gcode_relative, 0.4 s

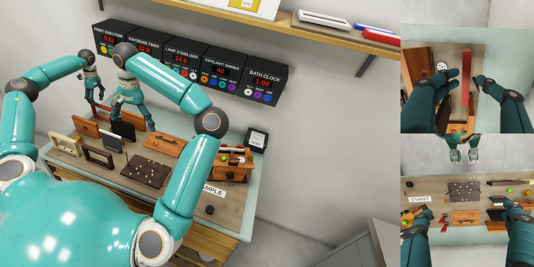R 372 17 330, 0 0 -100, 0 100 0, 126, tips 0 -75 146, 12 74 147, -12 74 147. L 618 405 136, 0 0 -100, 100 -1 0, 31, tips 0 26 146, 12 -22 147, -12 -22 147. Base. Camera -101 -327 823, 72 15 -68, 32 -94 13

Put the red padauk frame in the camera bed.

T2 G91 G1 X-1.1 Y1.6 Z-23.5 A0.2 B0.5 C0.5 S32.2
